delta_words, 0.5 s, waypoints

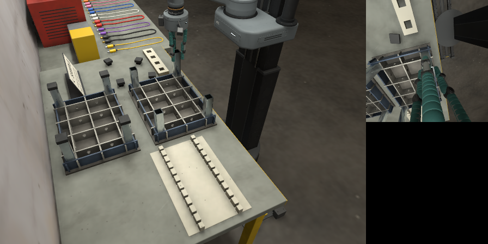R -28 632 1083, 0 100 1, 59 -1 81, 35. Base. Camera 783, 0 70 72, 100 0 0

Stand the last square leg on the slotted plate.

R right 1 down 12 tipaway 0 close 35 B500499500
